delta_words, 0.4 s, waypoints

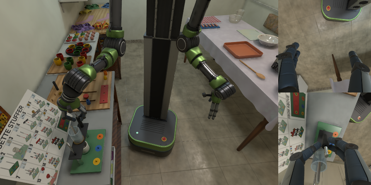R -314 609 443, 0 100 4, 92 -2 40, 16, tips 0 -17 145, 12 16 147, -12 16 146. L 456 785 638, 0 100 0, 26 0 97, 126, tips 0 75 145, 12 -74 147, -12 -74 147. Base. Camera 809, -1 70 71, 100 2 0

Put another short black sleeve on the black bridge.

R up 11 tipaway 0 open 11t500492500i500508499m500508500 L right 0 B500500500
